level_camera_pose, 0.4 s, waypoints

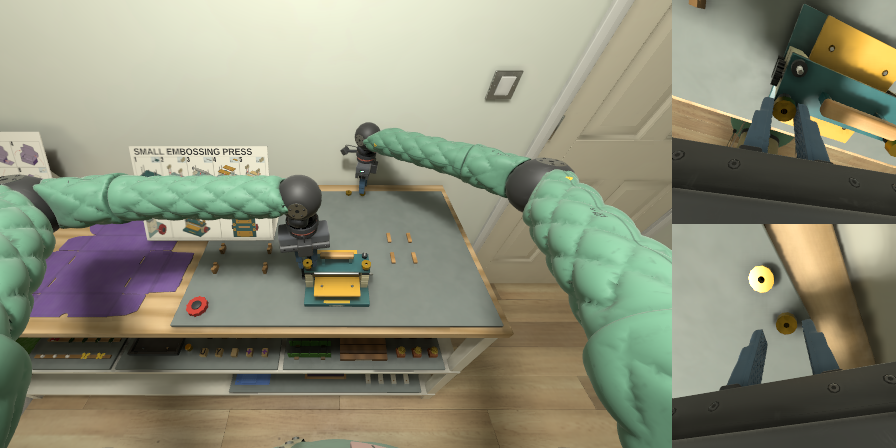R 106 611 815, -1 100 0, 27 0 96, 39. L -72 530 394, 0 100 0, 99 0 15, 23. Base. Camera 666, 0 71 71, 100 0 0
R526653454499600500527500596039 L482632348500600500599500515023 B500500500

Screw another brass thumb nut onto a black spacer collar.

L482633348500600500571500430010
